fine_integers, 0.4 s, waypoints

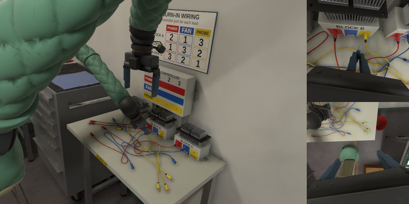R 530 -232 1220, 0 0 -100, 20 -98 0, 110. L 769 -18 860, 54 -11 -84, -19 -98 0, 10. Base. Camera 69 -782 1476, 64 66 -39, 74 -67 6
53001,-23233,122012,-31246,-3174,-19,11000,76929,-1769,85997,29425,-2768,8778,1049,0,0,0

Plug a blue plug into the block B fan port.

53020,-23312,121986,-31234,-3172,-13,11000,79937,-337,84557,30065,-269,9031,0,-4,1,-1
